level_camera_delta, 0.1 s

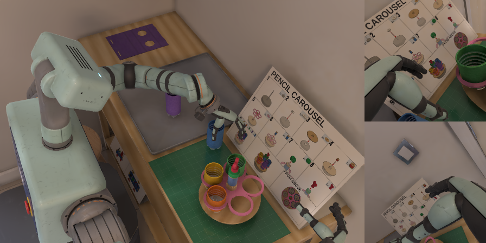R 290 749 415, -22 7 97, 91 37 18, 81, tips 13 -10 103, 18 89 104, 3 90 105. L 149 971 785, 5 96 -28, -99 1 -12, 72, tips 12 3 105, 18 -81 105, 4 -81 105. Base. Camera 1116, 1 75 66, 100 -1 0

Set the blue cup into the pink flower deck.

R500500500 L483502542494485499499t500500500i500500500m500500500
